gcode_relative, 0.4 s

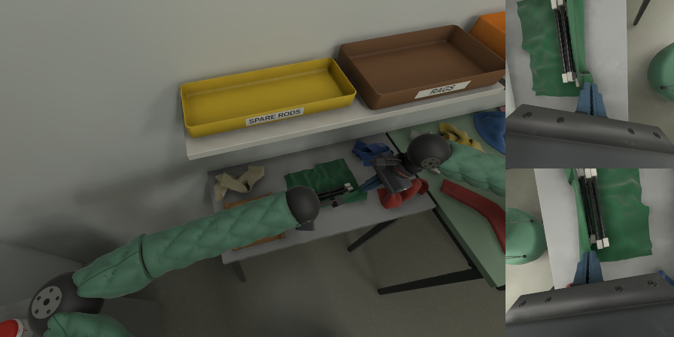R 680 -194 67, 7 39 -92, 99 10 12, 2. L 646 5 55, 21 -33 -92, -92 25 -30, 2. Base. Camera 417 211 748, 52 -9 -85, -21 -98 -3

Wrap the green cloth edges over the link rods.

T1 G91 G1 X2.7 Y0.4 Z-0.6 A0.1 B1.2 C-1.4 S0.0
T2 G91 G1 X3.3 Y0.0 Z0.0 A-0.7 B1.4 C1.9 S0.0
